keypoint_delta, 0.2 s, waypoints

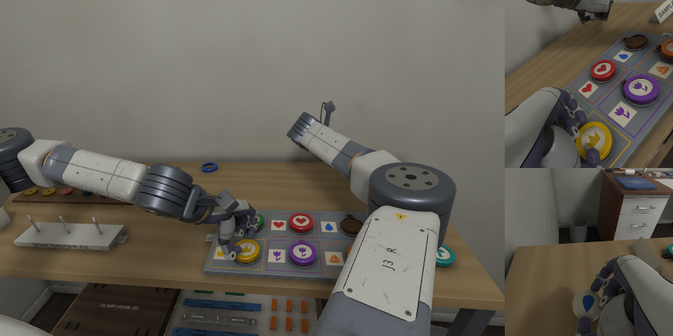R 259 417 637, 29 84 45, 84 1 -55, 22, tips 16 21 107, 17 72 108, 6 44 68, -10 41 60, -22 40 55. L -43 418 400, 22 97 -13, -50 0 -87, 22, tips 16 -21 106, 16 -73 108, 6 -43 74, -10 -40 66, -21 -39 60. Base. Camera 458, -4 51 86, 100 7 0

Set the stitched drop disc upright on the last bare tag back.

R472513497528500482498500492t500503499i500497499m500501499r500501499l500500499 L500500500498500497502500505t499501501i500500500m500500500l500500500 B500500500
